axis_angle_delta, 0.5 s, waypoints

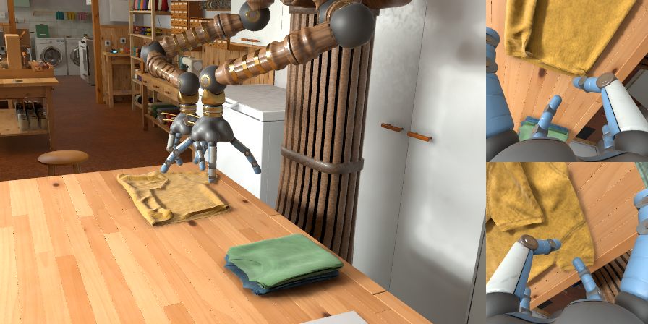R 472 -68 928, 0 0 -100, -100 9 0, 40, tips 0 -30 179, 140 0 161, 0 30 179, -140 0 161. L 560 272 986, 0 0 -100, -46 -89 0, 40, tips 0 30 179, 140 0 160, 0 -30 179, -138 0 161. Base. Camera 1242 1494 1440, -52 -80 -28, -84 54 3

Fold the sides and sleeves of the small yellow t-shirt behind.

right position: -4.1 1.4 0.5; rotation: 0.68 0.24 -0.69 0.5; thumb: 0.0 0.0 0.0; index: 0.0 0.0 0.0; middle: 0.0 0.0 0.0; ring: 0.0 0.0 0.0
left position: -3.1 0.9 -1.3; rotation: 0.00 0.01 -1.00 33.3; thumb: 0.0 0.0 0.0; index: -0.1 0.0 0.0; middle: 0.0 0.0 0.0; ring: -0.2 0.0 -0.1
base: 0.0 0.0 0.0
